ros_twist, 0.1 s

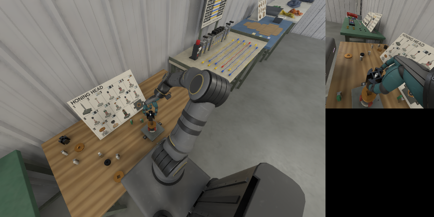R 314 -125 199, -33 34 -88, 70 71 1, 27, tips 12 12 104, 13 66 105, 5 37 53. Base. Camera -9 105 762, 42 -43 -80, -72 -70 0

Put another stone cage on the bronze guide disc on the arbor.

twist: {linear: {x: -0.001, y: 0.003, z: -0.166}, angular: {x: 0.00, y: 0.00, z: 0.00}}
gripper: {position: 0.012}
thumb: {thumb_x: 0.000, thumb_y: 0.000, thumb_z: 0.000}
index: {index_x: 0.000, index_y: 0.000, index_z: 0.000}
middle: {middle_x: 0.000, middle_y: 0.000, middle_z: 0.000}
cmd_vel: {linear: {x: 0.000, y: 0.000}, angular: {z: 0.00}}
